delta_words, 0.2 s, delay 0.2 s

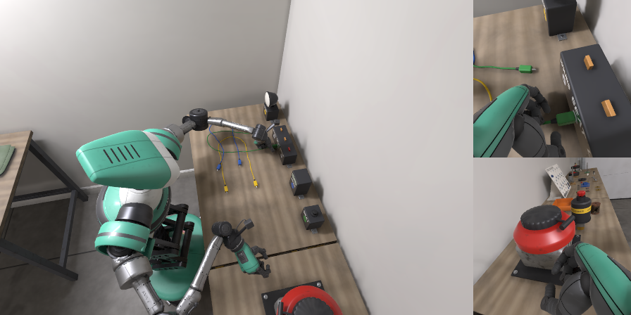R 109 1012 259, 70 70 12, 17 0 -99, 7, tips 18 31 106, 18 63 108, 6 44 74, -10 40 66, -22 39 60. L 179 1158 887, 51 83 -21, 30 -40 -86, 20, tips 17 -23 108, 17 -71 108, 7 -44 73, -10 -41 63, -21 -39 59. Base. Camera 1185, 0 81 58, 100 0 0

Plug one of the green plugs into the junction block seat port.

R right 0 open 1t500500500i500500500m500500500r500500500l500499499 L left 6 up 12 away 4 close 1t500499499i500501500m499500501r500500503l501500500 B500500500
